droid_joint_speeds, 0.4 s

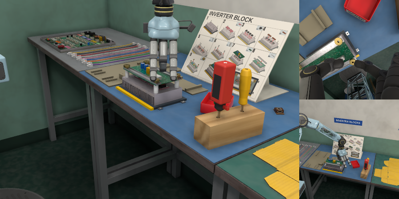R joints 5 37 -39 104 30 50 72, 601 -362 125, -1 0 -100, -65 -76 0, 27, tips 0 -26 158, 30 124 157, 0 24 160, -30 121 160. Torso joints 460. Base. Camera -87 -1140 457, 58 71 -40, 78 -63 0

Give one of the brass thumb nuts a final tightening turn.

[0.22, -0.02, 0.33, -0.13, -0.25, -0.01, -1.23, 0.82, 0.000, 0.000, 0.000, 0.000, 0.000, 0.000, 0.000, 0.000, 0.000, 0.000, -0.002, 0.002, -0.001, 0.000, 0.000, 0.000]
